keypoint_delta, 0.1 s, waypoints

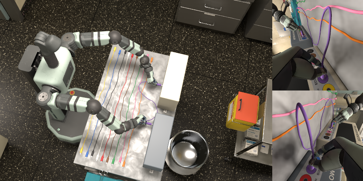R 112 1971 573, 69 70 -17, 25 0 97, 0, tips 12 31 105, 14 47 106, 5 37 59, -9 34 52. L 195 1975 873, 70 70 -18, 25 0 97, 0, tips 14 -32 105, 14 -48 106, 5 -37 58, -8 -35 52. Base. Camera 2026, 2 92 38, 100 -2 0

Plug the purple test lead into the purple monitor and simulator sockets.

R506509501507490490509490498t500505499i501495499m500500501r500500500 L504499500500500501500500501t499495499i500506498m500500502r500501501 B500500500
